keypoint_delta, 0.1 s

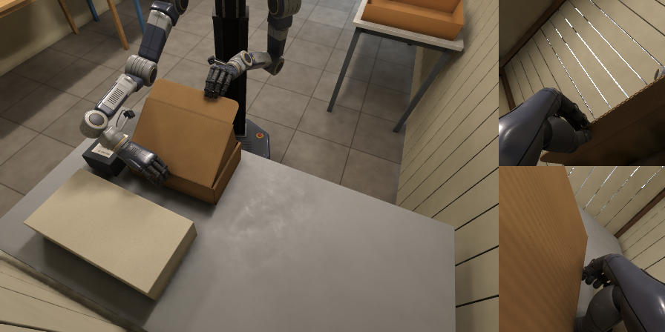R -281 770 520, 24 97 -11, 88 -26 -40, 61, tips 14 9 124, 20 84 125, 4 85 125, -12 84 121, -27 87 110. L -112 604 728, -34 41 -85, 15 91 38, 0, tips 15 -40 125, 21 -53 125, 4 -53 125, -12 -53 122, -28 -50 110. Base. Camera 1642, 3 81 59, 100 -4 0

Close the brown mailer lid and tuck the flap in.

R501501500500499500500499501t502500501i500500500m500500500r500500500 L499505498500500500500500500t502485495i500504498m500508496r500503499l500500500 B500500500
